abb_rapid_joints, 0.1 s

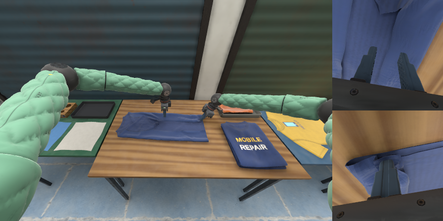R joints 82 49 -108 89 103 -53 -57, 822 -290 824, 0 34 -94, -100 2 1, 0. L joints 92 24 -112 92 90 -68 -22, 804 10 900, 0 0 -100, 100 0 0, 35. Torso joints 750. Base. Head 0 41. Camera 151 -3 1516, 75 0 -67, 0 -100 0
T_ROB_R: MoveAbsJ [82.0,49.4,-107.9,88.6,102.9,-53.5,-57.1], vmax, fine, tool0;
T_ROB_R: g_MoveTo 0.0;
T_ROB_L: MoveAbsJ [91.7,23.6,-112.3,91.7,90.3,-68.0,-22.1], vmax, fine, tool0;
T_ROB_L: g_MoveTo 34.9;
Set_torso [750.2];
Set_base [0.0,0.0,0.0];
Set_head [0.1,41.2];

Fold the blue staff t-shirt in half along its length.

T_ROB_R: MoveAbsJ [82.2,49.6,-108.4,89.1,102.9,-53.2,-56.9], vmax, fine, tool0;
T_ROB_L: MoveAbsJ [91.7,23.6,-112.2,91.7,90.4,-68.0,-22.1], vmax, fine, tool0;
Set_head [0.1,41.1];
